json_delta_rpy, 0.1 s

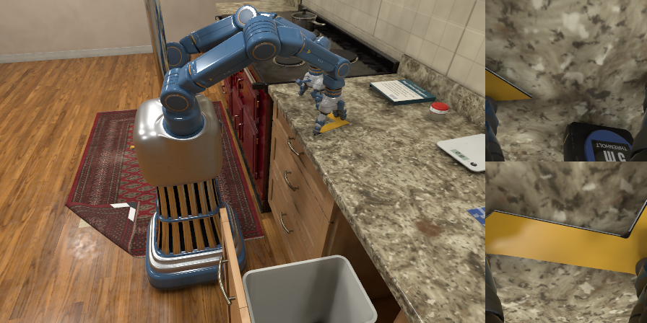R 571 -226 940, 6 3 -100, 86 50 7, 115, tips 0 -73 115, 15 70 117, -15 70 117. L 580 -25 939, 0 4 -100, -32 95 4, 115, tips 0 72 115, 15 -70 117, -15 -70 118. Camera 46 -1188 1548, 15 78 -61, 98 -20 -1

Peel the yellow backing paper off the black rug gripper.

{"right": {"position": {"x": 2.1, "y": 2.3, "z": 0.8}, "rotation": {"roll": 0.2, "pitch": -0.4, "yaw": 0.1}, "grip": 0.92, "thumb": {"thumb_x": 0.0, "thumb_y": 1.0, "thumb_z": 0.2}}, "left": {"grip": 0.90, "middle": {"middle_x": 0.2, "middle_y": 0.0, "middle_z": -0.9}}}
